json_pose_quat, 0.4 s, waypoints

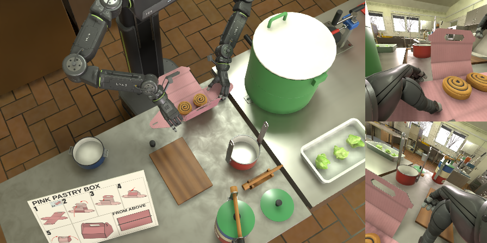R 551 -232 143, 10 28 -96, 99 -13 7, 66, tips -1 -22 96, 18 55 105, 3 58 105, -10 62 102, -27 97 79. L 504 12 16, 6 -71 -70, -99 6 -15, 65, tips 17 -3 105, 18 -81 106, 4 -80 105, -9 -82 102, -22 -81 89. Base. Camera 1170 -662 1628, -36 26 -90, 61 79 -1
{"right": {"position": [0.551, -0.232, 0.143], "rotation": [0.070, -0.740, -0.656, -0.132], "gripper": 0.066, "thumb": [-0.001, -0.022, 0.096], "index": [0.018, 0.055, 0.105], "middle": [0.003, 0.058, 0.105], "ring": [-0.010, 0.062, 0.102], "little": [-0.027, 0.097, 0.079]}, "left": {"position": [0.504, 0.012, 0.016], "rotation": [0.230, 0.610, -0.691, 0.311], "gripper": 0.065, "thumb": [0.017, -0.003, 0.105], "index": [0.018, -0.081, 0.106], "middle": [0.004, -0.080, 0.105], "ring": [-0.009, -0.082, 0.102], "little": [-0.022, -0.081, 0.089]}, "base": [0.000, 0.000, 0.000]}

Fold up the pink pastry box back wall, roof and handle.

{"right": {"position": [0.520, -0.232, 0.121], "rotation": [0.082, -0.728, -0.650, -0.199], "gripper": 0.052, "thumb": [0.013, -0.006, 0.105], "index": [0.013, 0.081, 0.104], "middle": [0.005, 0.037, 0.062], "ring": [-0.008, 0.034, 0.056], "little": [-0.017, 0.033, 0.058]}, "left": {"position": [0.499, 0.011, 0.045], "rotation": [0.228, 0.608, -0.694, 0.312], "gripper": 0.069, "thumb": [0.013, 0.001, 0.105], "ring": [-0.010, -0.081, 0.102], "little": [-0.023, -0.082, 0.090]}}
